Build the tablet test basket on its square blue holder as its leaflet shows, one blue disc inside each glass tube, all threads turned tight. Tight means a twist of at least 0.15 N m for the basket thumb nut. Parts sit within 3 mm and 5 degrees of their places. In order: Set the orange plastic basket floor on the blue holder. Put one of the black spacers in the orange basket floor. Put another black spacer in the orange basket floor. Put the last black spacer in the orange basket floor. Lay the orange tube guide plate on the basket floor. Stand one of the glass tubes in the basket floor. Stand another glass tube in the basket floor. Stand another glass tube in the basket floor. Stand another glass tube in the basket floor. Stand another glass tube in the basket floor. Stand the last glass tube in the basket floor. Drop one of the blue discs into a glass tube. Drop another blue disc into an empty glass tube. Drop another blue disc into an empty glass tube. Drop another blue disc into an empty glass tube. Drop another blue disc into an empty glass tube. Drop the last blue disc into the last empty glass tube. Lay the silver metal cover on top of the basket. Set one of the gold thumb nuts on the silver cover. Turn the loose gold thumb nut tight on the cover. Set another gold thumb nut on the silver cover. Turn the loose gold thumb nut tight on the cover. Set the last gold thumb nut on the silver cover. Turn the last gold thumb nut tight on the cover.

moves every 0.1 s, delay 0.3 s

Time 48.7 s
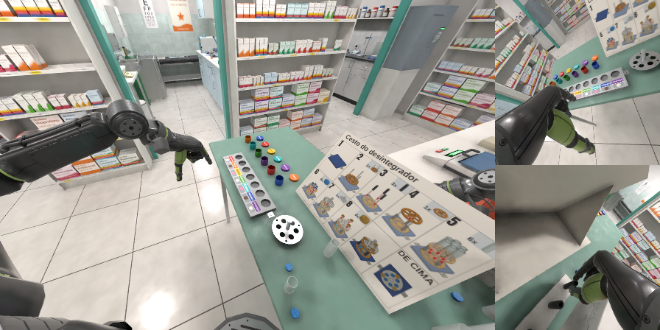C541 R635622331500600501430500572003t515534625i516559626m506544574r489540566l479539559e633566245 L463586344501600500428501431065t515507624i515399625m506457574r490460566l479461559e384551285

Rt501509498i501493498m500500497r500500497l501501498
Rt500505499i500496499m500500497l501501498
Rt500503499i500497499m500500497r500500497l500500498
Ri500496499m500500497r500501498l500501498
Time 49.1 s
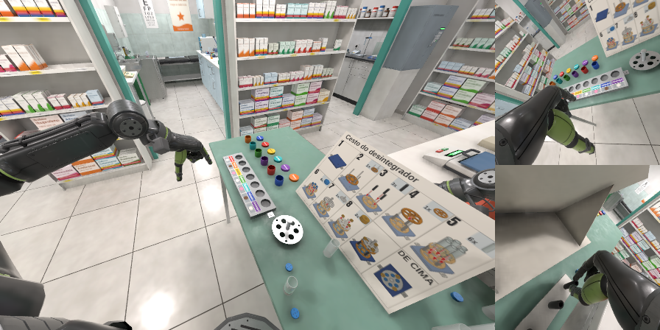C541 R635622331500600501430500572001t515534624i516558625m506544571r490540563l479539556e633566245 L463586344501600500428501431065t515507624i515399625m506457574r490460566l479461559e384551285

R499497499
R499493499r500502500
R499488499
R498479501
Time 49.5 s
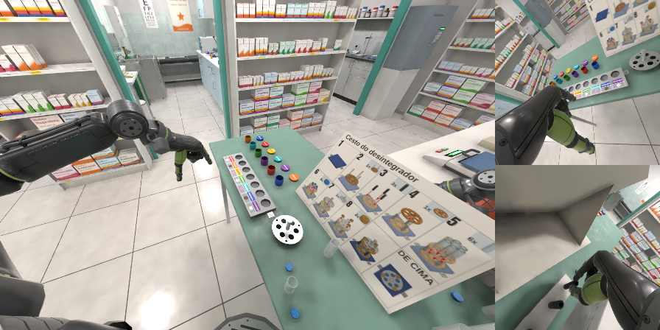C541 R635622331500600501430500572002t515534624i516558625m507544567r490540559l479540554e633566245 L463586344501600500428501431065t515507624i515399625m506457574r490460566l479461559e384551285

R497469503500499500500
R492459509500497500500
R487451514500496500500
R483448515500496500500e494480521
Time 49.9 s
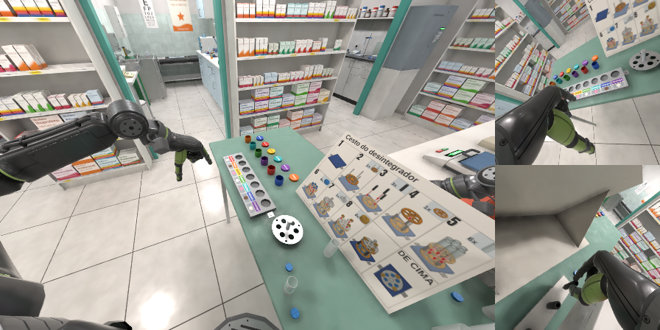C541 R635618332500600501430499572002t515534624i516558625m507544566r490542559l479541553e633564244 L463586344501600500428501431065t515507624i515399625m506457574r490460566l479461559e384551285

R482447512500497500500
R483446505500497500500
R484446499
R485445495500499500500
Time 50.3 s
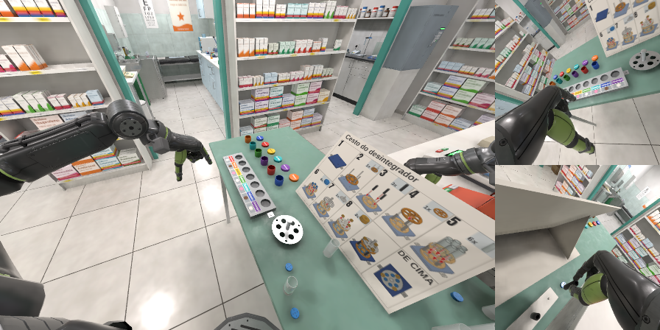C541 R630598337500600501427499568002t515534624i516558625m507544566r490542559l479541553e632558250 L463586344501600500428501431065t515507624i515399625m506457574r490460566l479461559e384551285

R485445492
R483446491e496477503
R479448490e496477502
R471456486500501500500
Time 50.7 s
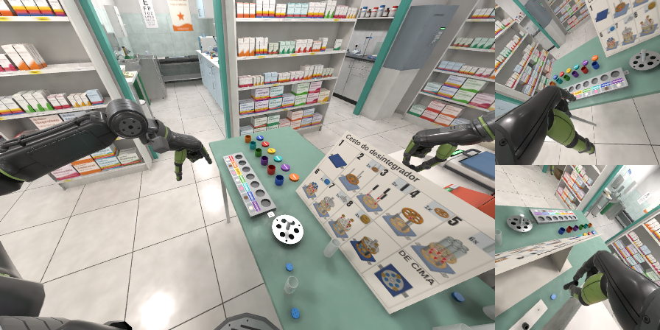C541 R623575337500600501425499566002t515534624i516558625m507544566r490542559l479541553e630549254 L463586344501600500428501431065t515507624i515399625m506457574r490460566l479461559e384551284

R464470481
R459491478500502500500
R457512478500503500500t501505499i501495498
R463529481499504501500t501506499i501494498r499500499
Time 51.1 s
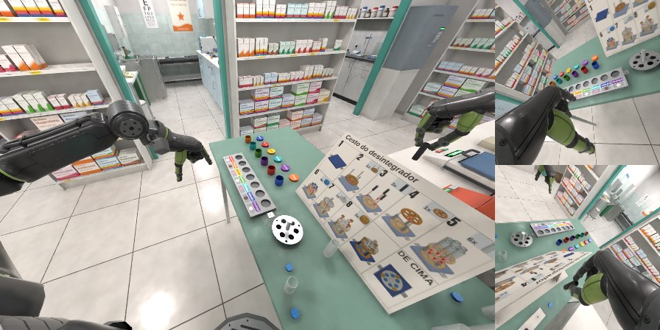C541 R614554333500600501425499566002t515534624i516558625m507544566r490542559l479541553e629542253 L463587344501600500428501431065t515507624i515399625m506457574r490460566l479461559e384551284

R470536484499504501500t501507498i501493497m500500498r499500498l500500499
R477535487500503501500t501509497i501492497m500500497r500501497e507511482
R482529489500502501500t501510497i501491497l500500498
R486521491r500501498
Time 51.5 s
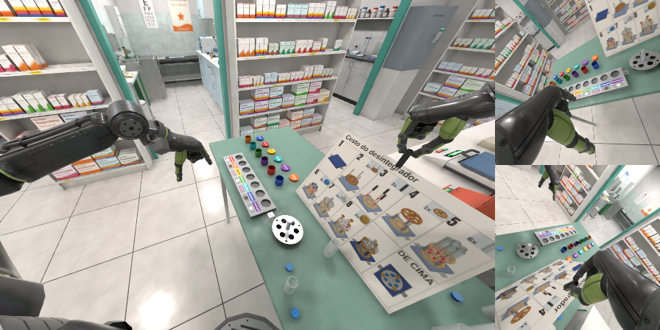C541 R597557325501600501428500569002t515534624i516558625m507544566r490542559l479541553e633545246 L463587344501600500428501431065t515507624i515399625m506457574r490460566l479461559e384551285

R490513493500501501500t501508498i501493498l500501499
R495505496t501504499i501496499
Rt501503499i501497499m500500501r500500501l500500501
Rm500500502r500499502l501499502
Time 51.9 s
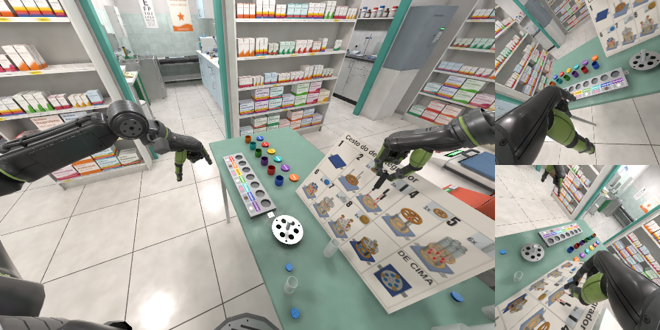C541 R589570321500600500430500572001t516535624i516558625m507544564r490543556l478541551e635549240 L463587344501600500428501431065t515507624i515399625m506457574r490460566l479461559e384551285

Rt500503499i500496499
Rm500500502r500499502l501499502
R500499499
hold
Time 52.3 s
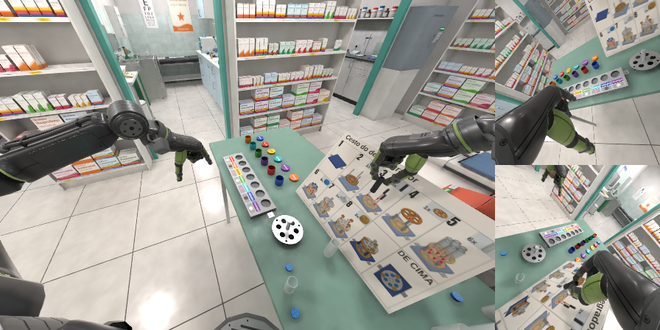C541 R588572320500600501431499572002t516534624i516558625m507544564r490543557l478541552e635549239 L463587344501600500428501431065t515507624i515399625m506457574r490460566l479461559e384551285

R501500499
hold
hold
hold
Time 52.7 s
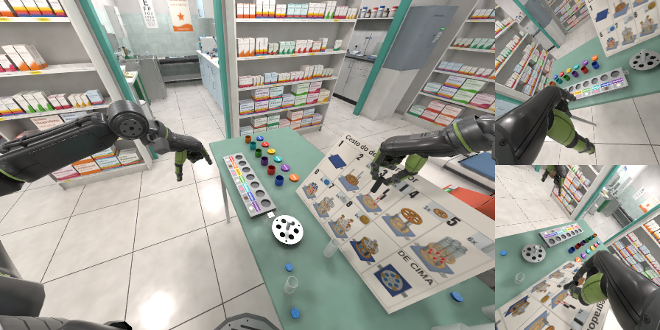C541 R588572320500600501431499572002t516534624i516558625m507544566r490542559l479540554e635549239 L463587344501600500428501431065t515507624i515399625m506457574r490460566l479461559e384551285

B498500498
B490499492
B479497484
R500497495 B468496475
B459495467
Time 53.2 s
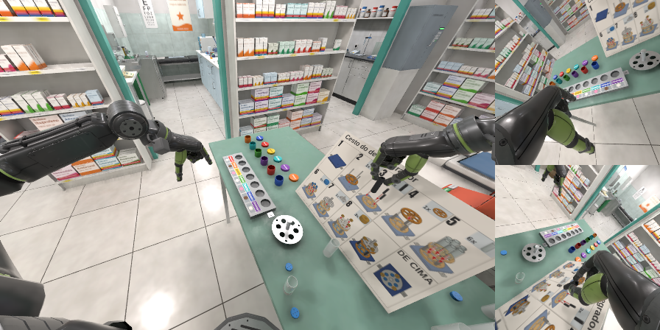C541 R588572320500600501431499572002t516534624i516558625m507544566r490542559l479540554e635549239 L463587344501600500428501431065t515507624i515399625m506457574r490460566l479461559e384551284

B451494460
B444493455
B439493451
B434493448
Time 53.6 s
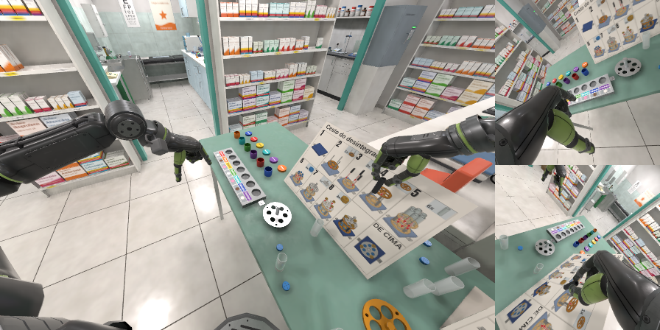C542 R588572319500600501431499572002t516534624i516558625m507544566r490542559l479540554e635549242 L463586343501600500428501431065t515507624i515399625m506457574r490460566l479461559e383551284

B433494447
B434494447
R498499500500500499500 B435493448
R498499500 B440493452
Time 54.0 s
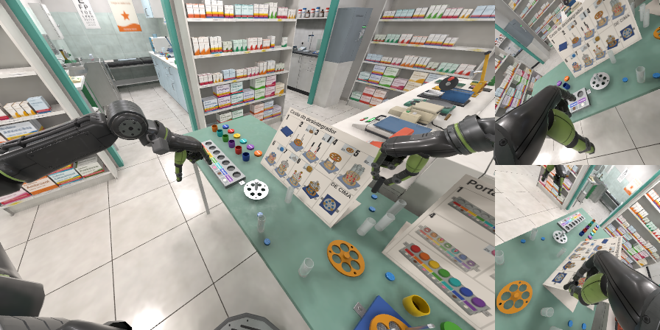C541 R588572320499600501431499572002t516534624i516558625m507544566r490542559l479540554e634549245 L463587344501600500428501431065t515507624i515399625m506457574r490460566l479461559e382551285

B445494456
B452495461
B461496468
B471496476
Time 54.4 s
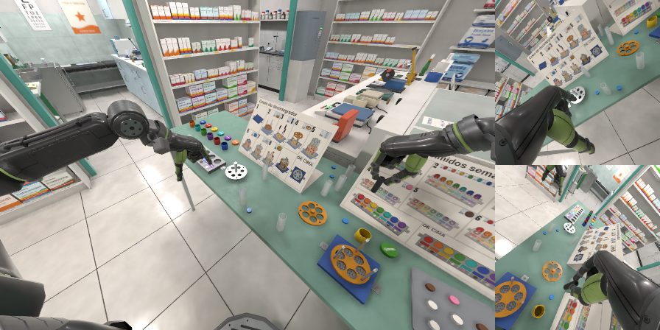C541 R588572320500600501431499572002t516534624i516558625m507544566r490542559l479540554e635549246 L463586345501600500428501431065t515507624i515399625m506457574r490460566l479461559e383551287

B481497485
B491499494
hold
hold
